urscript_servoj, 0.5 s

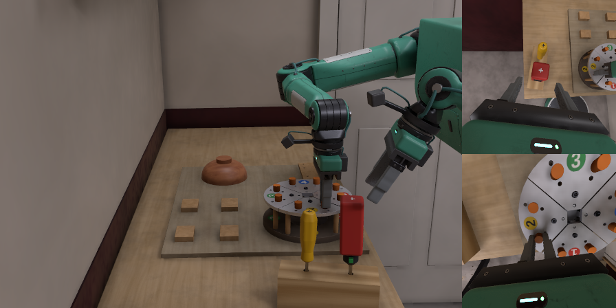R joints 79 0 -90 95 -102 91 -82, 457 141 107, 1 1 -100, -6 -100 -1, 17. L joints 123 99 -111 136 83 -75 24, 435 415 252, 47 -12 -87, -25 -97 0, 70. Torso joints 692. Base. Camera 743 1322 635, -5 -95 -32, -100 6 -2
servoj([1.3746, 0.0080, -1.5675, 1.6611, -1.7770, 1.5823, -1.4306]) # right
rq_move(216) # right
servoj([2.1435, 1.7249, -1.9412, 2.3751, 1.4446, -1.3026, 0.4256]) # left
rq_move(93) # left
set_torso([0.692])
set_base([0.000, 0.000, 0.0000])

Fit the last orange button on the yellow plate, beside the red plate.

servoj([1.3732, 0.0114, -1.5689, 1.6652, -1.7781, 1.5808, -1.4297]) # right
rq_move(184) # right
rq_move(92) # left
set_base([0.000, 0.000, 0.0002])
